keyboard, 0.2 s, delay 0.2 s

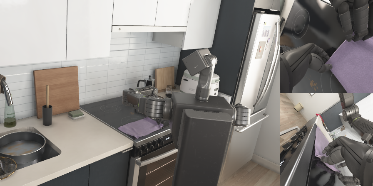R 228 800 1704, -49 87 0, -73 -41 -55, 11, tips 13 28 105, 18 51 106, 3 53 106, -11 50 102, -25 54 93. L 141 801 1791, -43 88 -20, -64 -45 -63, 15, tips 13 -26 105, 18 -54 105, 3 -54 105, -11 -52 102, -24 -54 93. Camera 1739, 4 33 94, 99 -11 0

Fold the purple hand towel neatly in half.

R> z13 L> z8
